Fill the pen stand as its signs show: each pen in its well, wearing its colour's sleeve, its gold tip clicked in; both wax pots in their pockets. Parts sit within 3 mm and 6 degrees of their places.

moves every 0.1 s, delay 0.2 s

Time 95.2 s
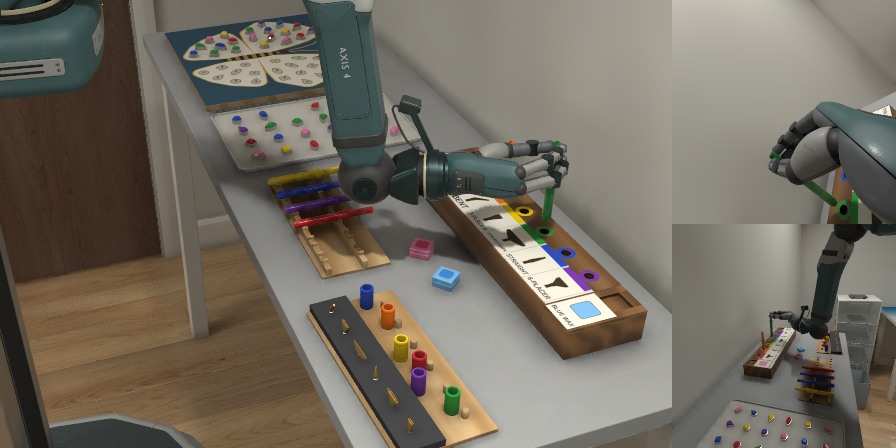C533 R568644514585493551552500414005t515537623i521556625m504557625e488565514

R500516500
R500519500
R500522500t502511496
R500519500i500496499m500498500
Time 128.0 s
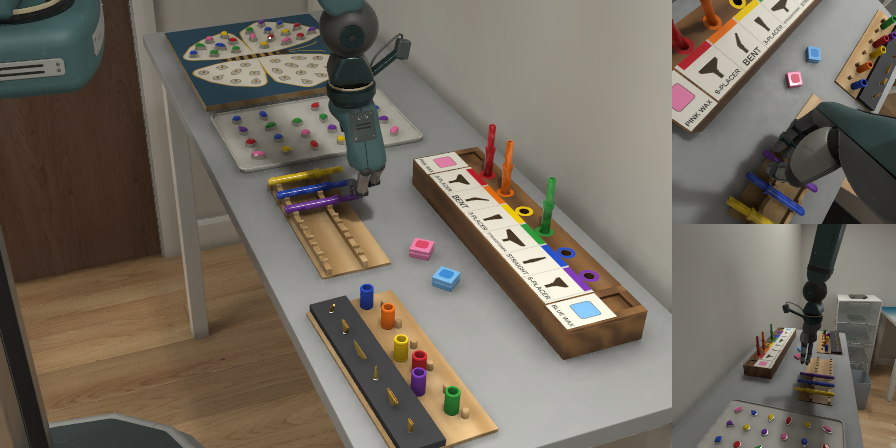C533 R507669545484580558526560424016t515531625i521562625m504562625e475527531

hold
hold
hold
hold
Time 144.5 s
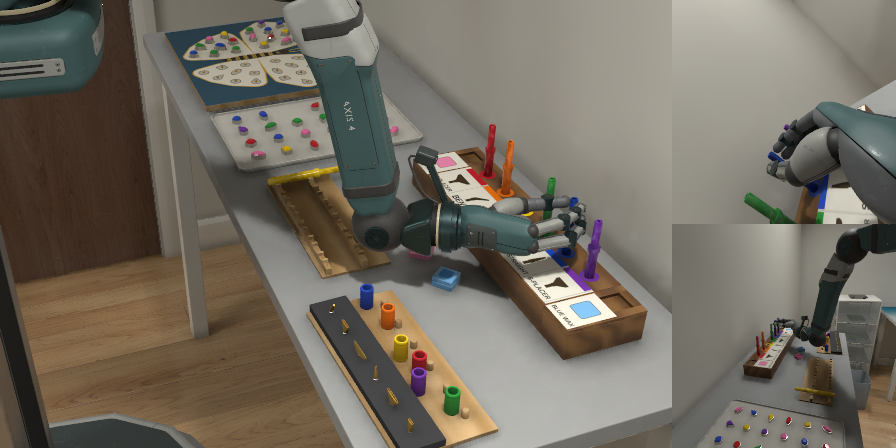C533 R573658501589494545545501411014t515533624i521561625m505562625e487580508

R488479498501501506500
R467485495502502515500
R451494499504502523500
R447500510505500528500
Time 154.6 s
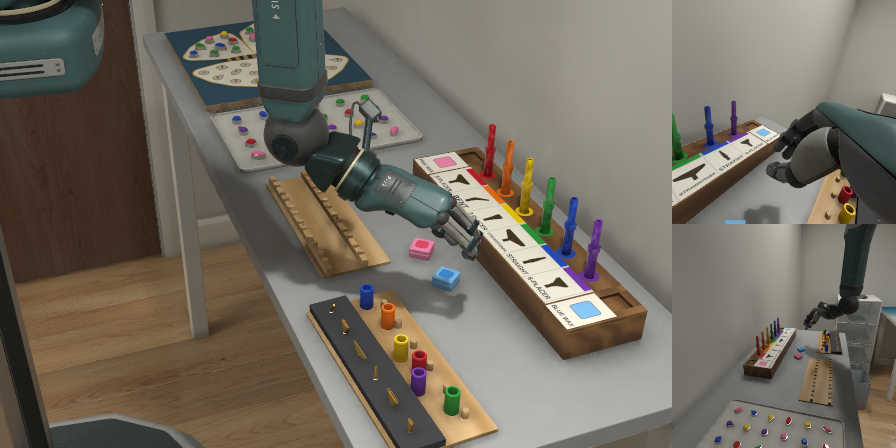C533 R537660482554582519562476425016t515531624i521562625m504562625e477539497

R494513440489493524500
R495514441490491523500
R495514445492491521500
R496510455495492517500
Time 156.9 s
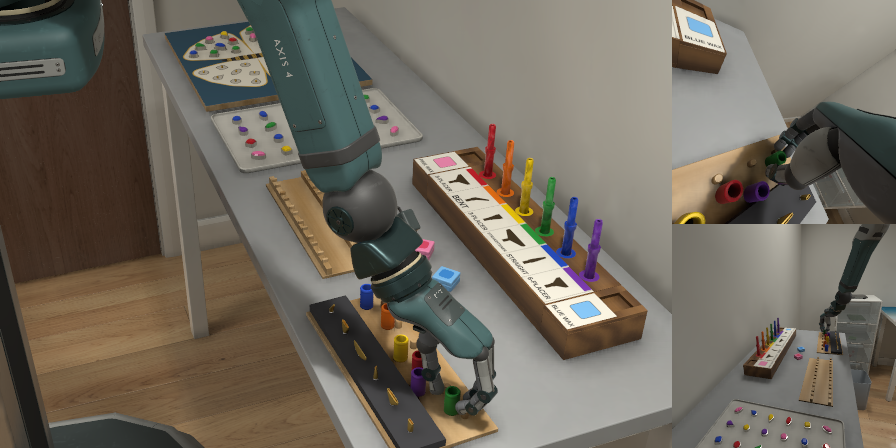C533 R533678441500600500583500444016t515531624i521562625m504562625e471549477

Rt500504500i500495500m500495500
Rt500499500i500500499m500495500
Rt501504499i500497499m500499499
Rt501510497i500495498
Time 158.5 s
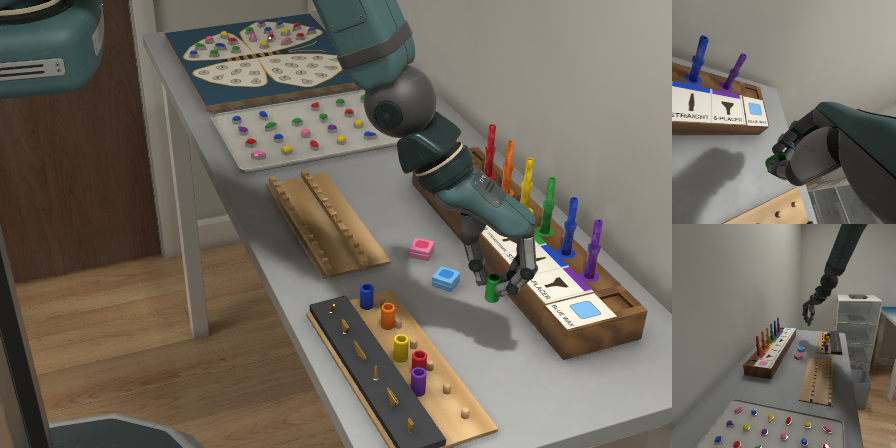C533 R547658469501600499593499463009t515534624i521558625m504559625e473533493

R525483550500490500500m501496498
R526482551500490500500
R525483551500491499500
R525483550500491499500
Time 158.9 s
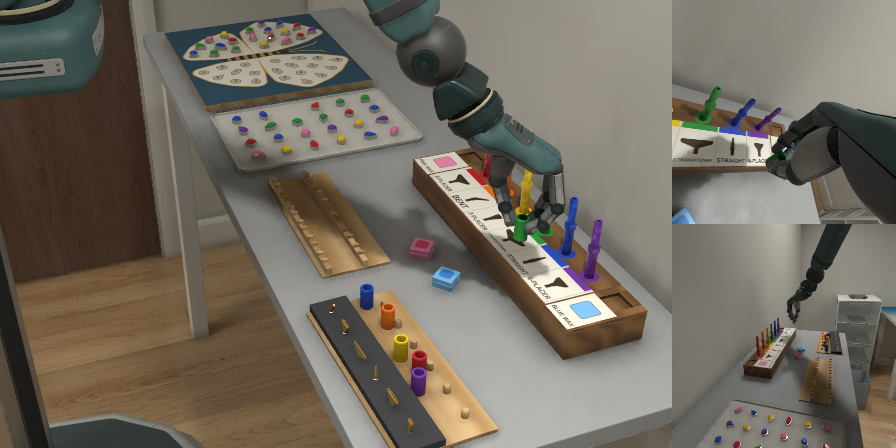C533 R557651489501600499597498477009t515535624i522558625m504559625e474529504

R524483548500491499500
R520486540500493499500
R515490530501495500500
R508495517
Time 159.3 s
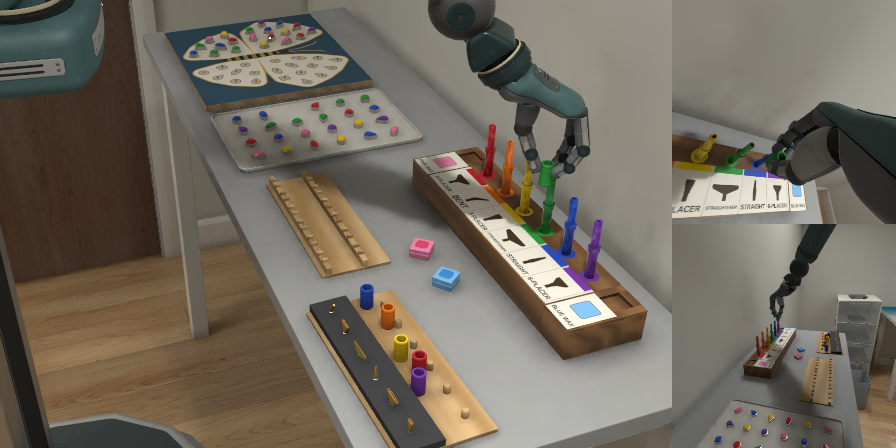C533 R568643511503600499600497491009t515535624i522558625m504559625e476528516

hold
hold
hold
R500505500501501499500
R501511500502502499500
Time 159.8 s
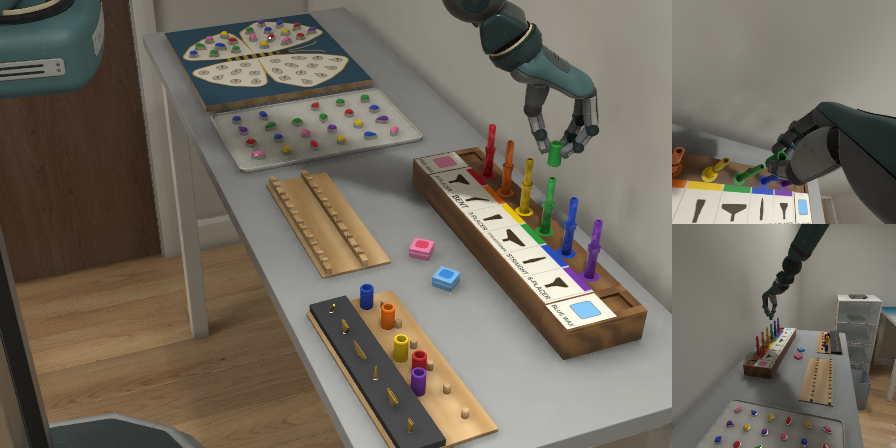C533 R570642515502600500600498493009t515535624i522558625m504559625e476529518

R501513499502502500500
R500510499
R499508500
R499507500
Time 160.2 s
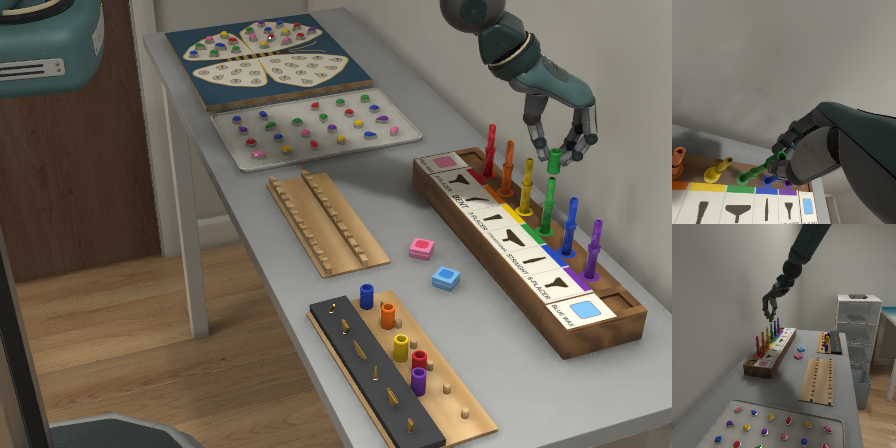C533 R570645515503600502600497491009t515535624i522558625m504559625e477531518

R500505500
hold
hold
hold
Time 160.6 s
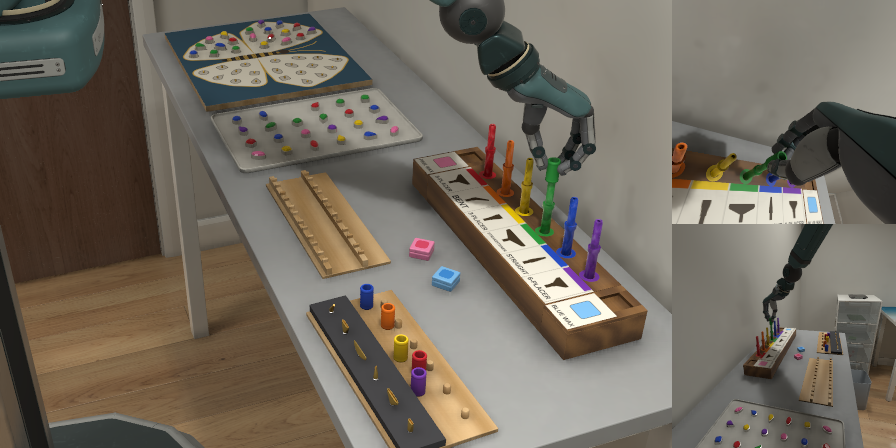C533 R570648515503600502599497490009t515535624i522558625m504559625e478533517

R500505500
R500512500
R500515500
R500514500
R500513500
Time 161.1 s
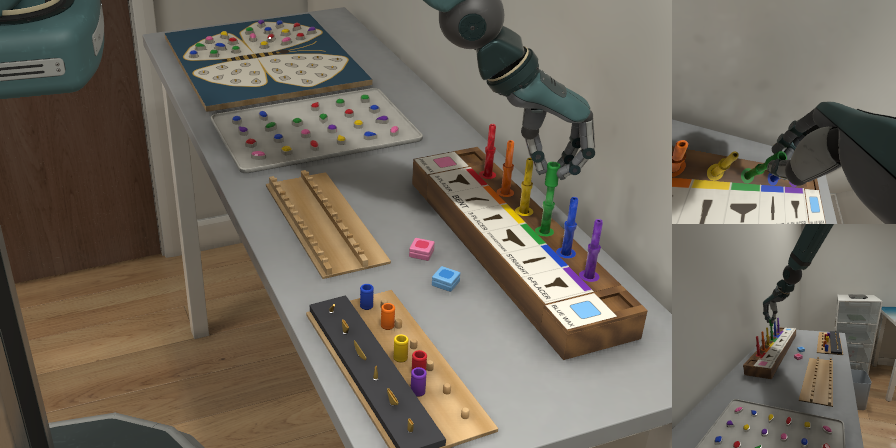C533 R570651515503600502599497490009t515535624i522558625m504559625e479534517

R499512500
R500507500
R500503500
hold
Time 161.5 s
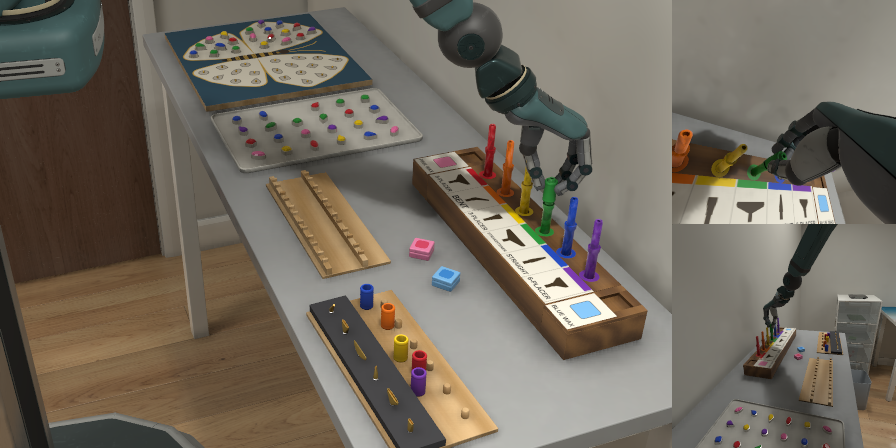C533 R570656515503600502600497490009t515535624i522558625m504559625e481538517

R499500500
Rt501508497i499495498
Rt500503499i500498499m500499499
R500500500t500499500i500501500m500501500
Rt500497500i500503500m500504500
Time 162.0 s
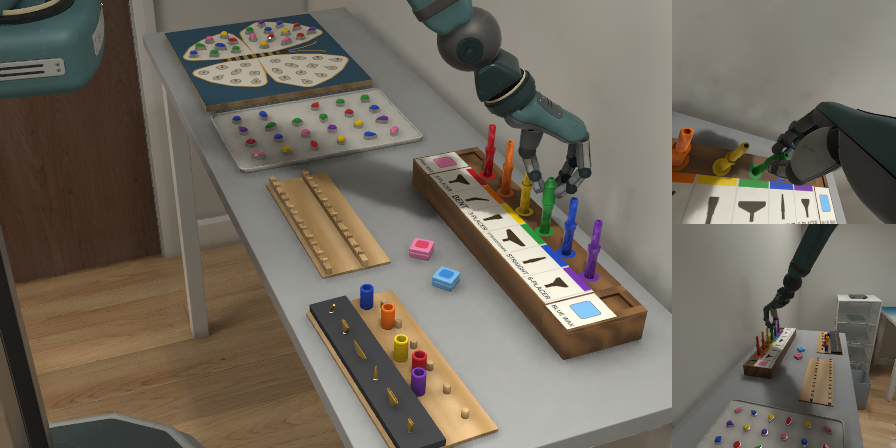C533 R570657515503600502599497490009t515534624i522558625m504559625e481539517

Rt500495500i500505500m500505500
Rt500494500i500508500m500507500
Rt500496500i500505500m500504500
Ri499502500
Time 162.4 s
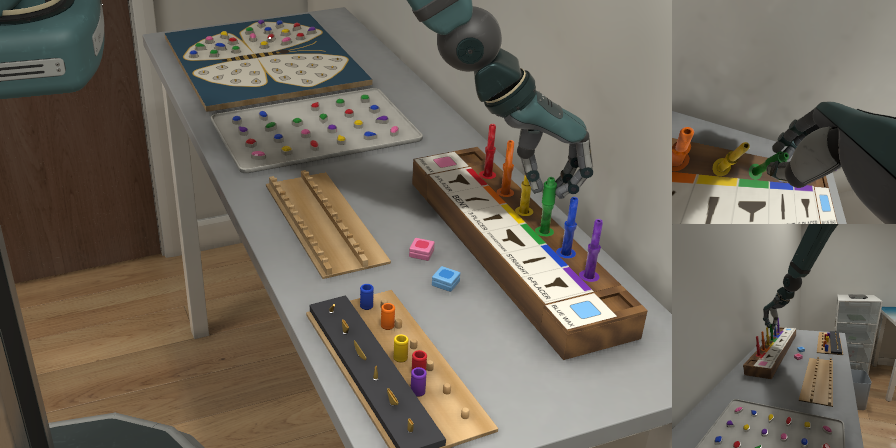C533 R570657515503600502599497490016t515531624i522561625m504562625e481539517

R500498500t501500500
R500487500
R498475498500500500500
R490470486500502500500
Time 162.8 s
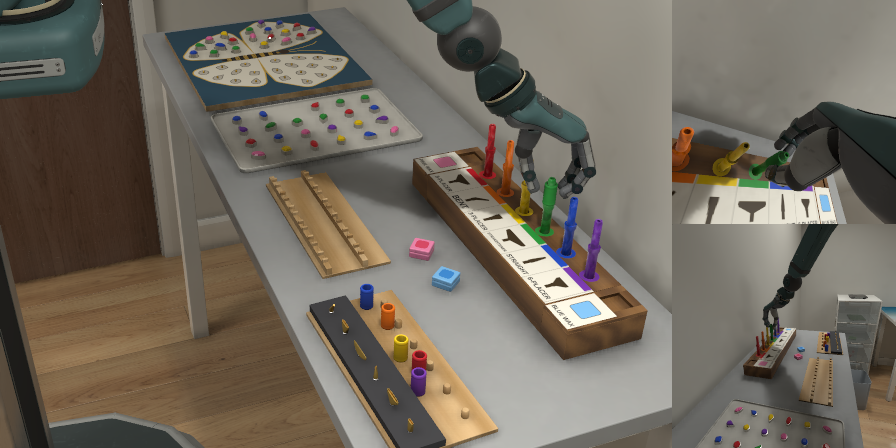C533 R570656515503600502600497490024t515527624i521566625m504566625e481537517

R480474471500505501500
R473486459500507501500
R469499454500508501500
R467507453500509501500
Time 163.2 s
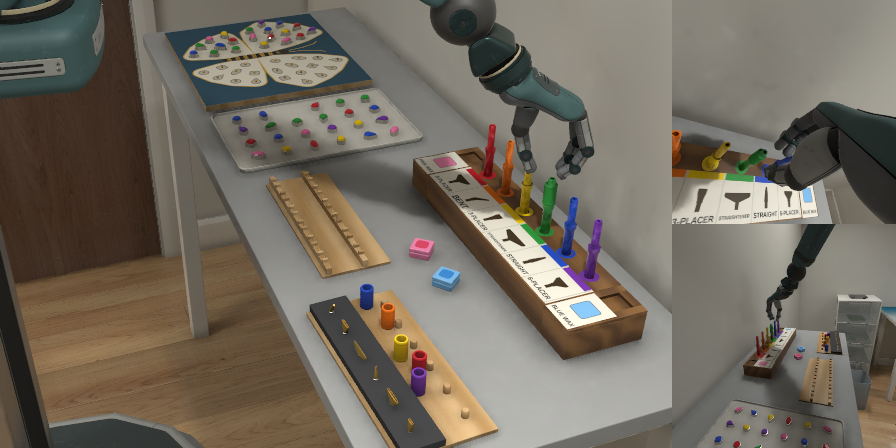C533 R564645508503600501599498486024t515528624i521566625m504566625e475527513

R467510452500509501500
R466512451500510501500
R466514452500510501500
R467515452499510501500
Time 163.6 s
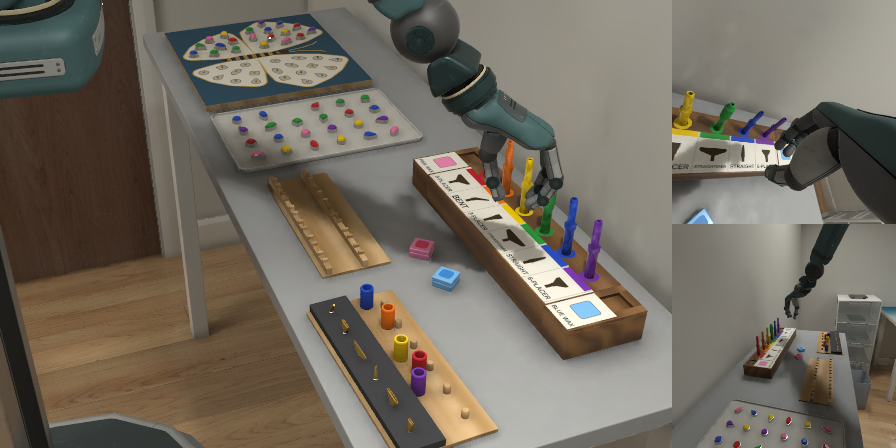C533 R553648491502600501597498475024t515528624i521566625m504566625e472525506

R467516452499510501500
R468518452499510501500
R468520453500510501500
R469524455500510500500
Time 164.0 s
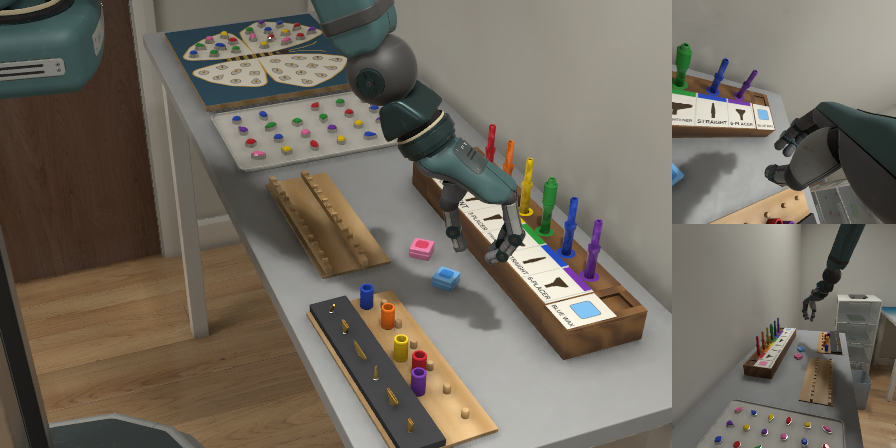C533 R539654471501600501592499461024t515528624i521566625m504566625e469526496

R471527459499509500500
R479528469499506501500
R487525481500504501500
R493515491
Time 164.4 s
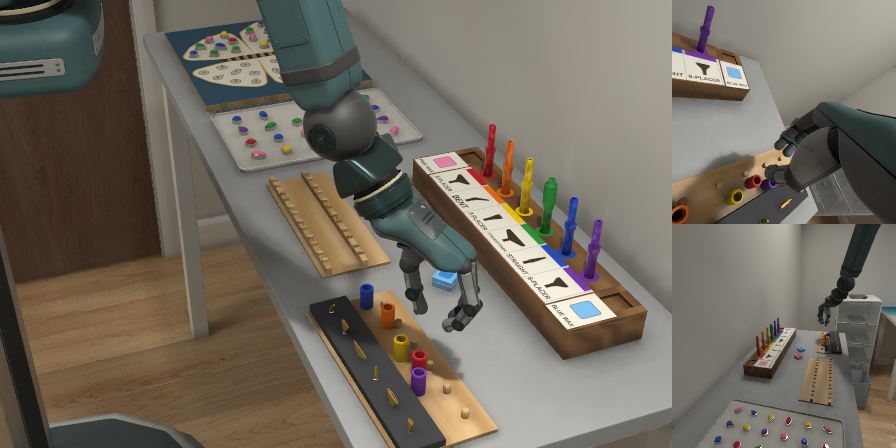C533 R527663454501600500586500448024t515528624i521566625m504566625e467532485

hold
R499500499
hold
R500501500
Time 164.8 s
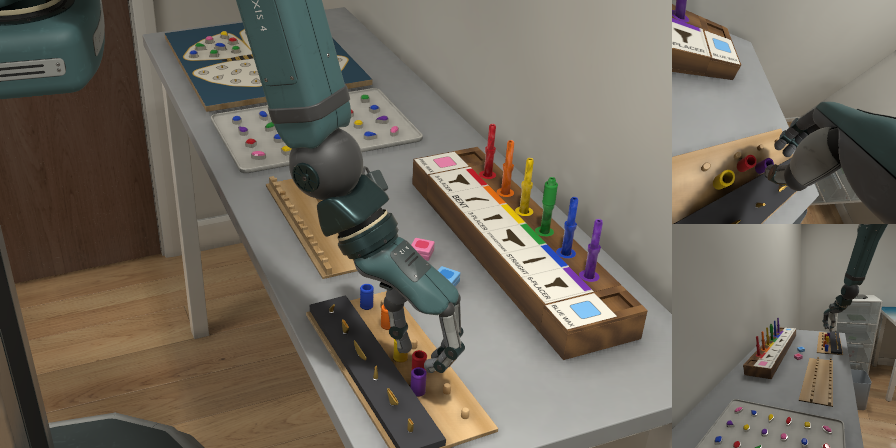C533 R524670448500600500584500445024t515528624i521566625m504566625e468537480

R500508499
R500516499
R500519500
R500517500
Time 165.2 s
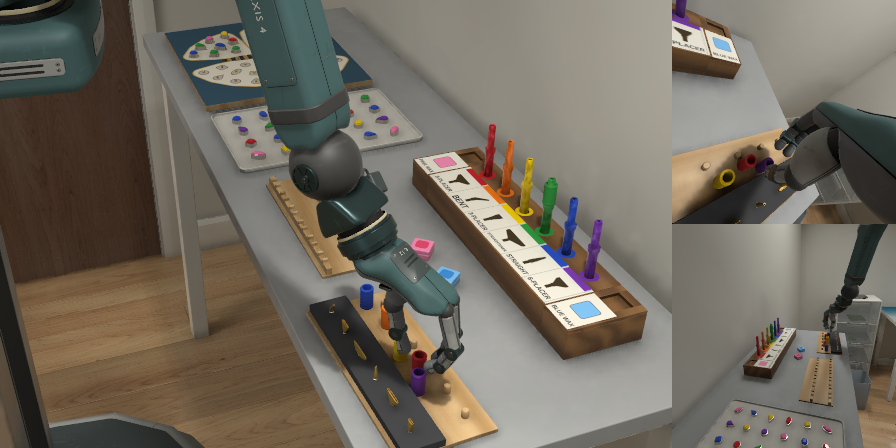C533 R524671448500600500584500445024t515528624i521566625m504566625e468538480

R499511500
R500504500
hold
hold
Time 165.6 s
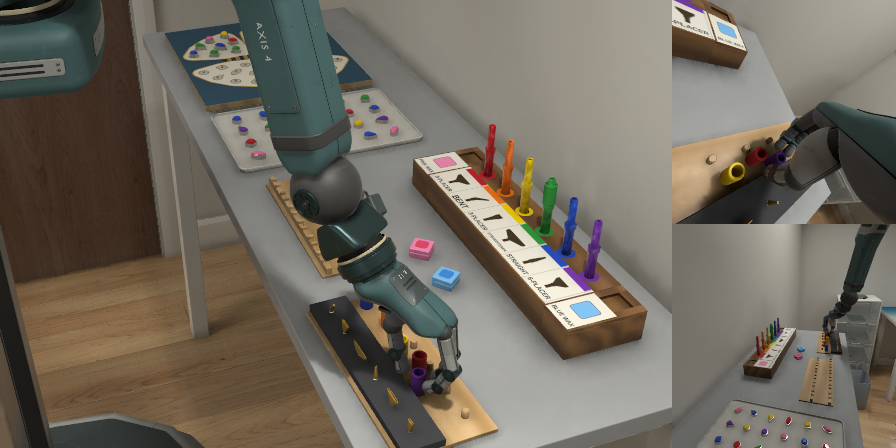C533 R524678448500600500584500445024t515528624i521566625m504566625e470544479

Rt500505500i500495500m500495500
hold
Ri500495500m500495500
Rt500504500i500495500m500495500
Rt500504500i500495500m500495500
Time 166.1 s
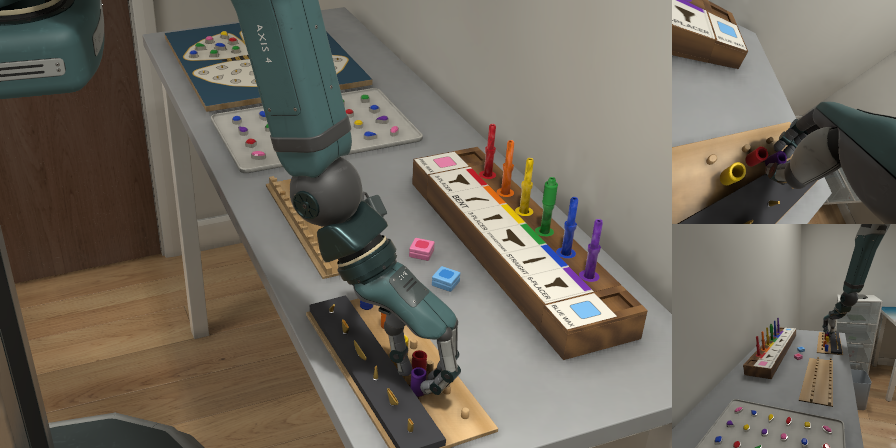C533 R524678448500600500584500445017t515531624i521562625m504563625e470544479

Rt500499500i500499500m500495500
Rt500503499i500498499m500500499
Rt500508498i500495498m500499499
R500498500t501510497i500494498
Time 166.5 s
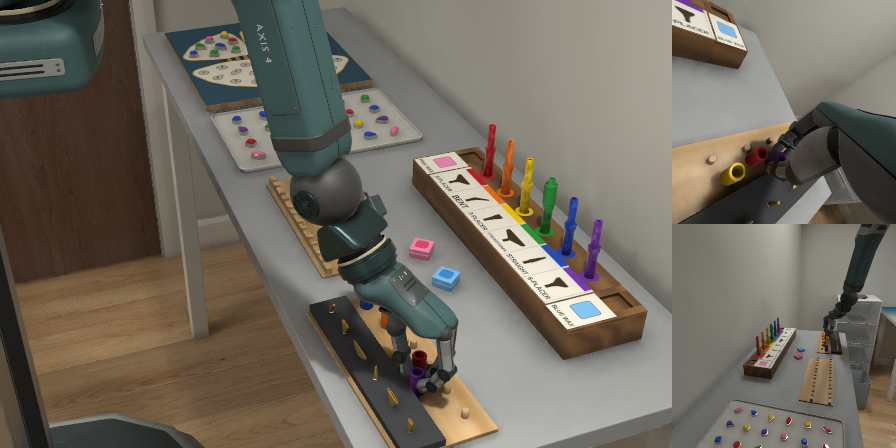C533 R524678448500600500584500445012t515532625i521559626m504558626e470544479

R500487500m500498499
R502475502m500497499
R513468510500497499500t500507498
R526468520499494499500
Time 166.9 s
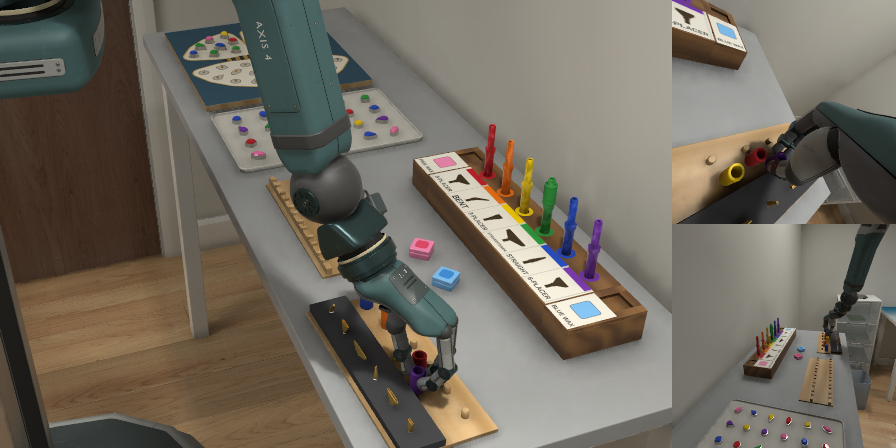C533 R524675448500600500584500445009t516535624i522558625m504559625e469539480

R537472527499491500500
R542477531500491500500
R544479532500491500500
R544480533500491499500
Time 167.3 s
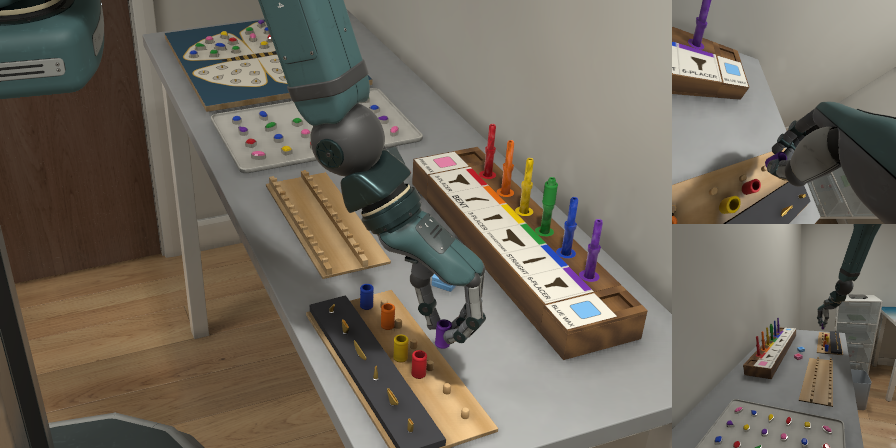C533 R533664455501600499588499452009t516534624i522558625m504559625e469534486

R544479533500491499500
R543479533500492499500
R543479533500492499500
R543480533500493499500
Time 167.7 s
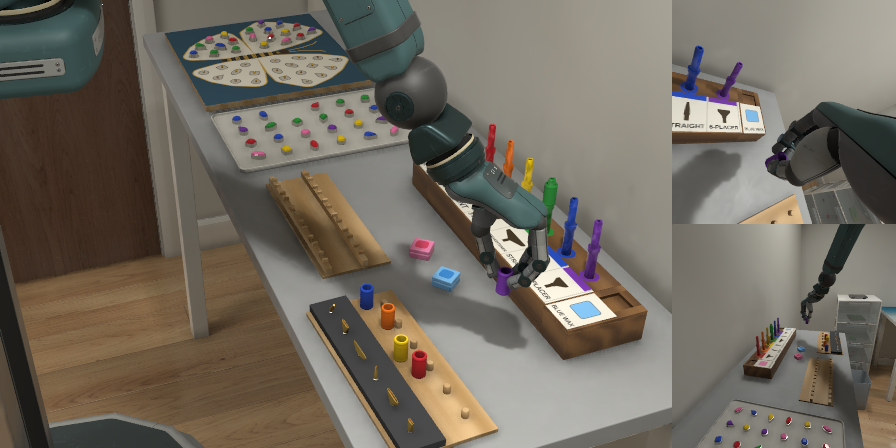C533 R553654470501600499594499465009t515534624i522558625m504559625e474532497

R543480533500493499500
R541481532500493499500
R533485526500494499500m501496498
R525488519500496499500
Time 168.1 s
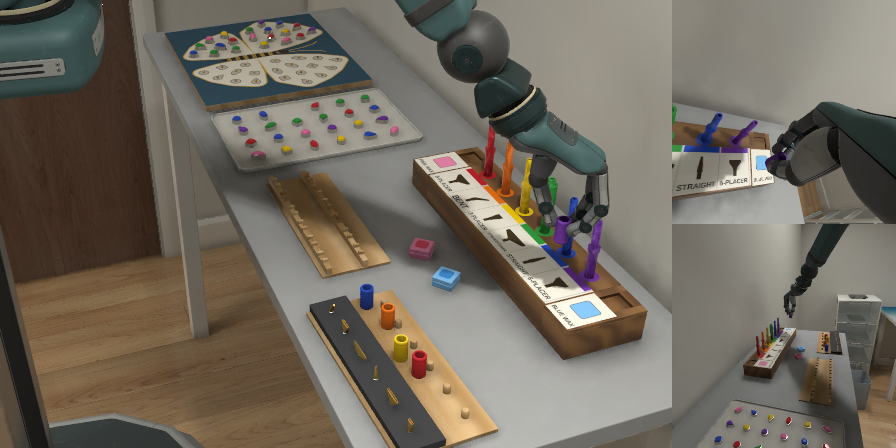C533 R568647482502600499596498474009t515534624i522558625m504559625e477534503

R513494511
R505497505
hold
hold
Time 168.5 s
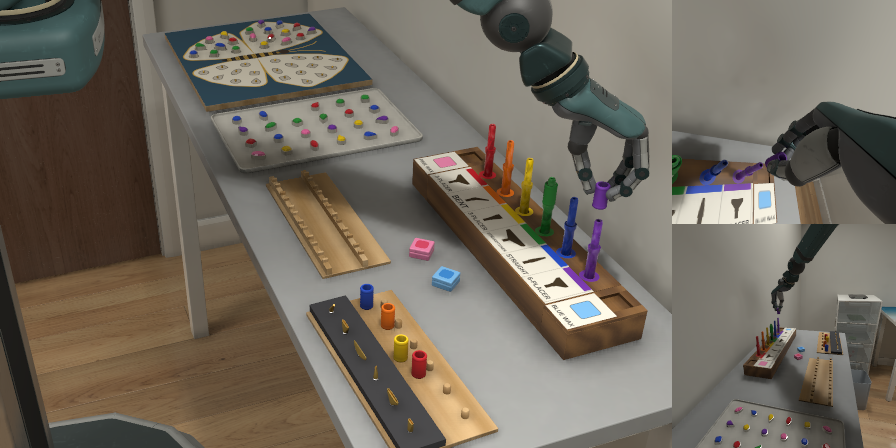C533 R579642490503600499598497480009t515534624i522558625m505559625e479537507

R501506500t501508498i499494498
R501512500
R501514500t501509497m500496498
R500511500
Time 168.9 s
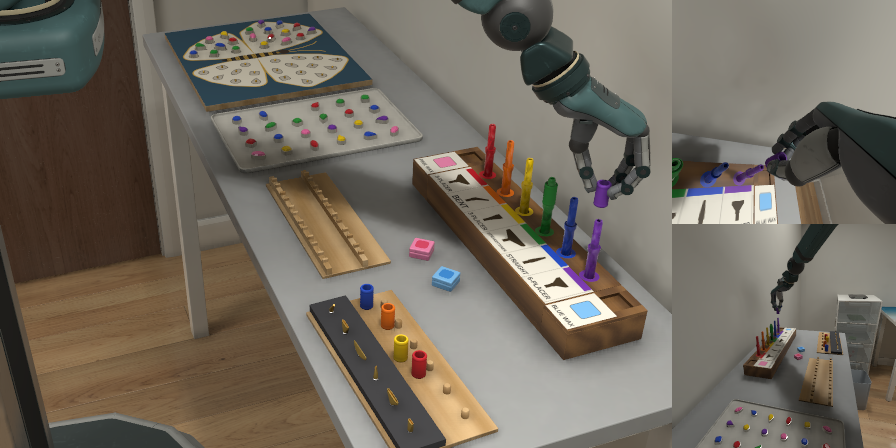C533 R579642490503600499598497480009t516534624i522557625m505559625e479538507

R500508500
R500507500
R500505500
Rt500510497
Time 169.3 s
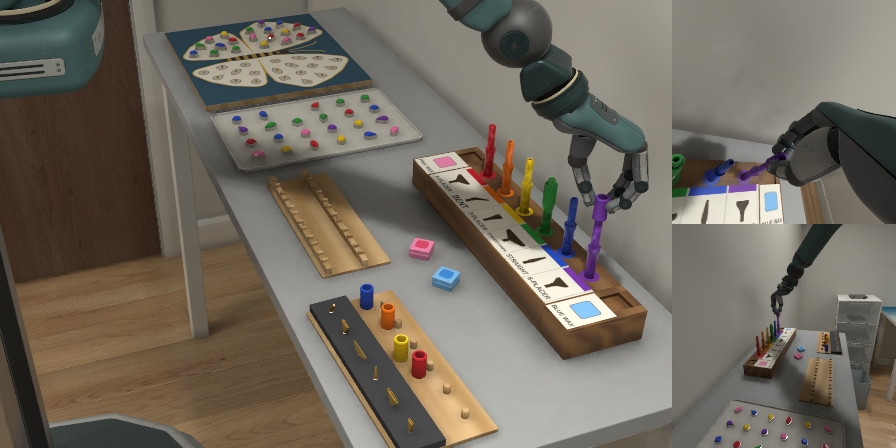C533 R580647490503600499598497480009t516534624i521557625m504558625e481541507

Ri499494498
hold
R500501500i499493498m500496498
R500506500t500511497
R500511500
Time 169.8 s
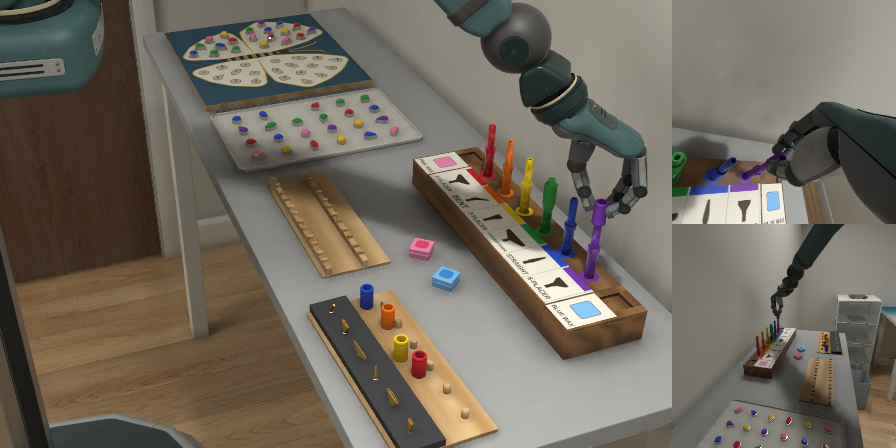C533 R580648490503600499598497480009t516534624i521557625m504559625e481542507

R500514500
R500514500
R500513500
R500512500
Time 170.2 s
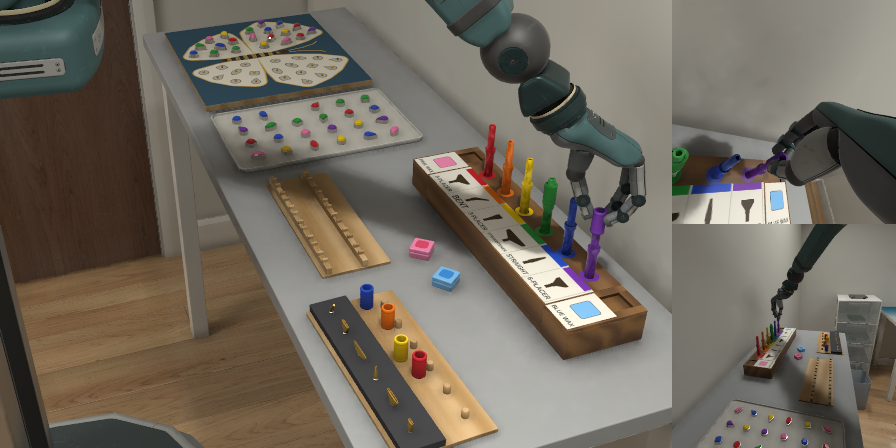C533 R580653490503600499598497480009t515534624i521557625m504559625e482546506

R500508500
hold
hold
hold
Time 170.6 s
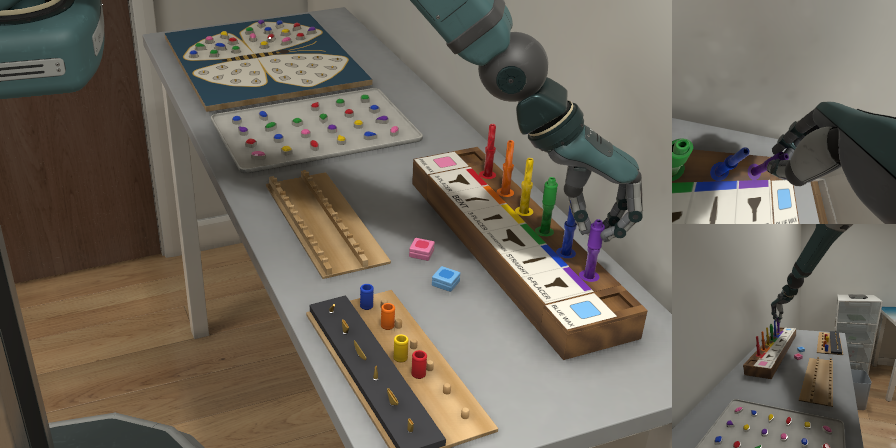C533 R580657490503600499598497480009t515534624i521557625m504559625e483548506

hold
Rt500505499i500496499m500498500
Rt500501500i500499500m500499500
Rt500498500i500502500m500502500
Rt500496500i500504500m500504500
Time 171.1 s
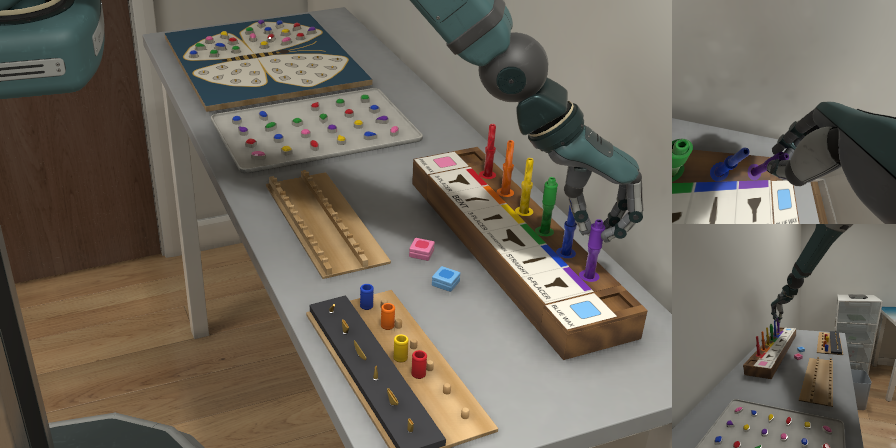C533 R580657490503600499598497480010t515534624i521558626m504559625e483548506

Rt500494500i500508500m500507500
Ri500508500
Rt500498500i500504500m500503500
hold
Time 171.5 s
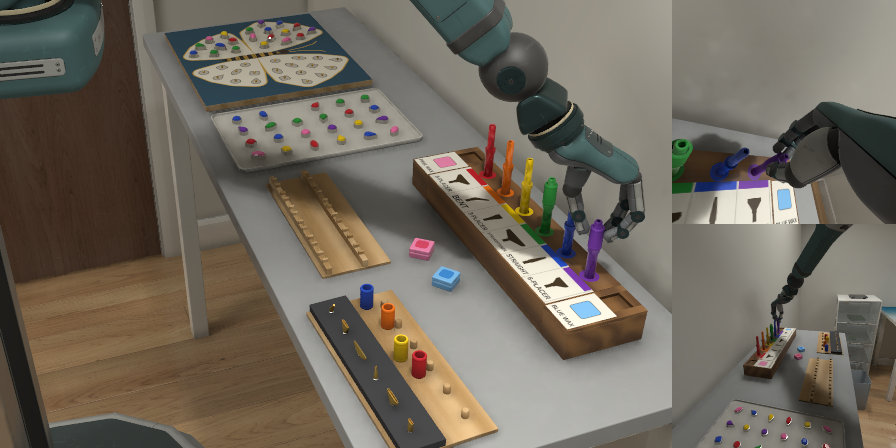C533 R580657490503600499598497480020t515529624i521564626m504564625e483548506

R500493500
R499482500
R491471497500501500500
R477466493500502501500
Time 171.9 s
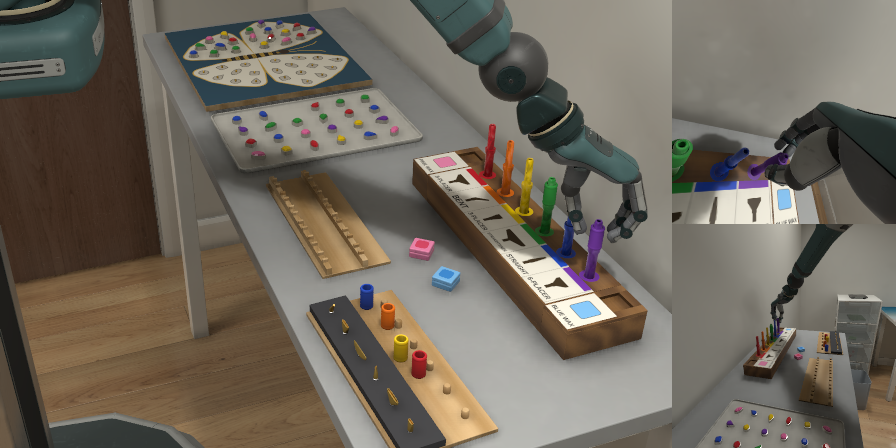C533 R580656490503600499598497480024t515528624i521566626m504566625e483547506

R462472490500503501500
R452486489500504501500
R447501488500504501500
R447512489500504501500
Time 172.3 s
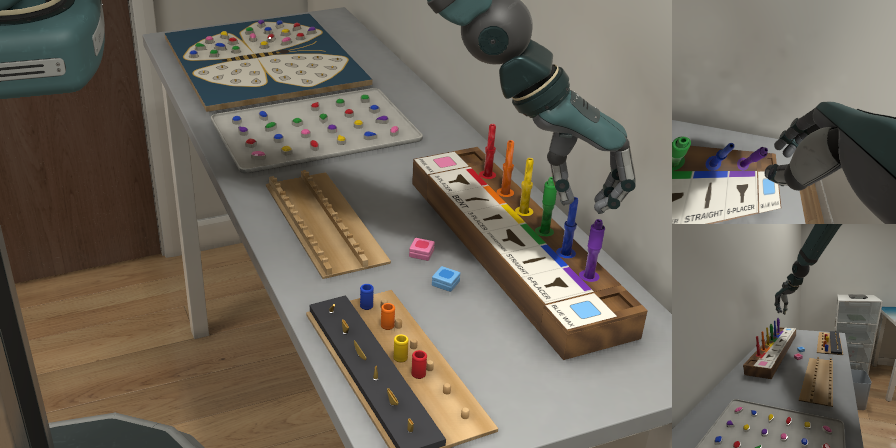C533 R569643487503600499597497477023t515528624i521566626m504566625e475530505

R448520490500504502500
R450525491501505502500
R452529491501505501500
R453531491500505501500
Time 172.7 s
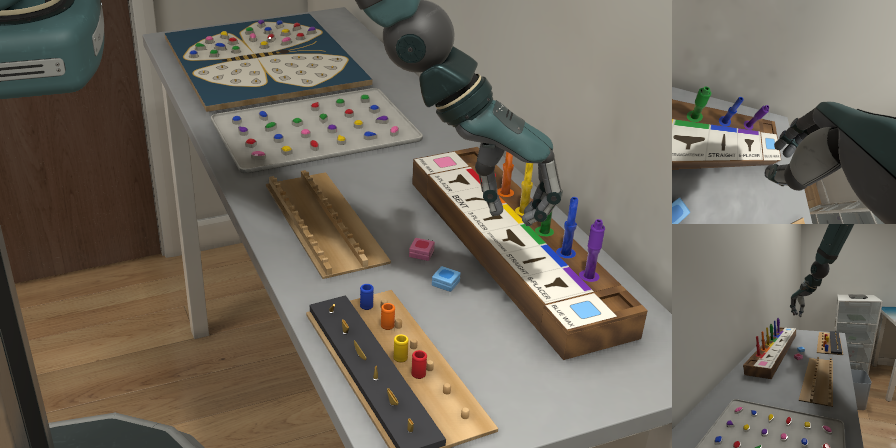C533 R550647483502600499596498472023t515528624i521566626m504566625e470524503

R454532492500504501500
R454533493500505501500
R460530493500505501500
R469524494500504501500
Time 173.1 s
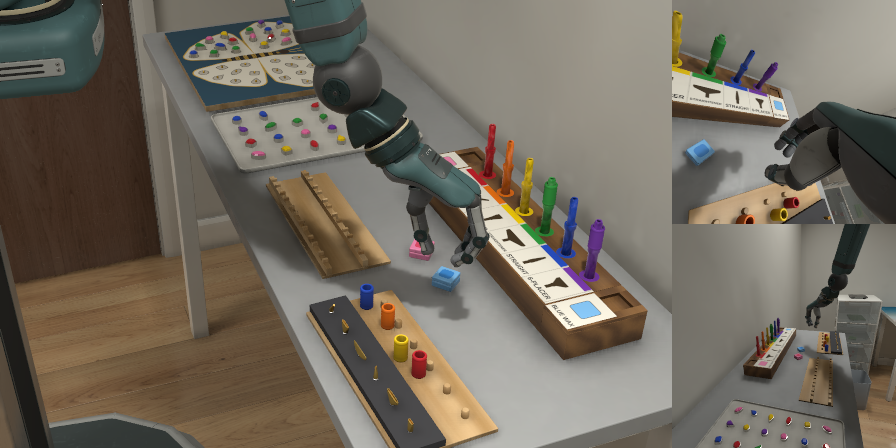C533 R530660480501600500594499465023t515528624i521566626m504566625e470526498

R480515496
hold
hold
R500500499
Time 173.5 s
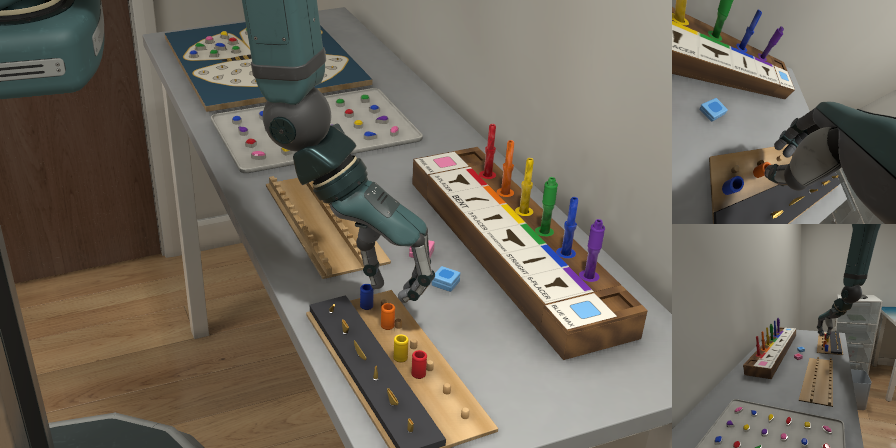C533 R516670477500600500592500460023t515528624i521566626m504566625e472531493

hold
hold
R500508501
R499517501
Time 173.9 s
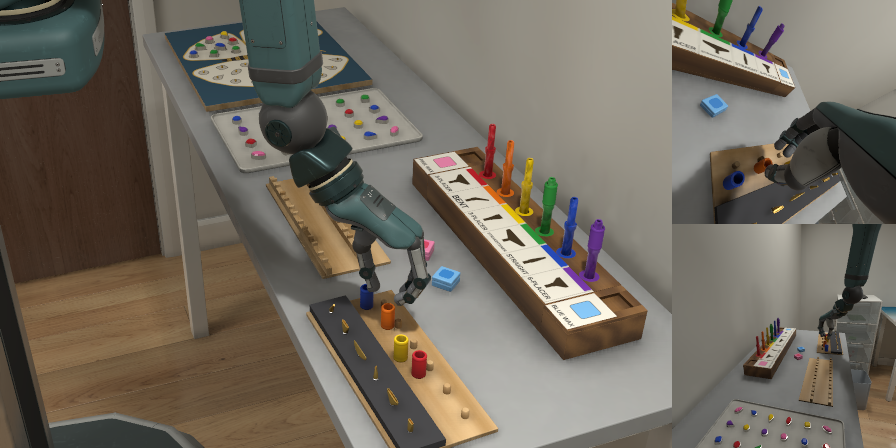C533 R516670477500600500592500460023t515528624i521566626m504566625e471531493

R500520500
R500517500
R500510500
R500503500
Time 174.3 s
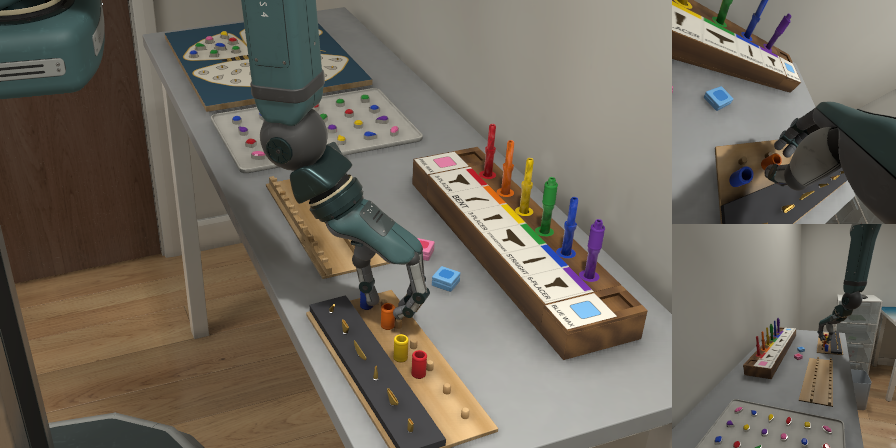C533 R516676477500600500592500460023t515528624i521566626m504566625e474536492

R500500500
hold
Rt500506500i500494500m500495500
hold
Rt500506500i500493500m500495500
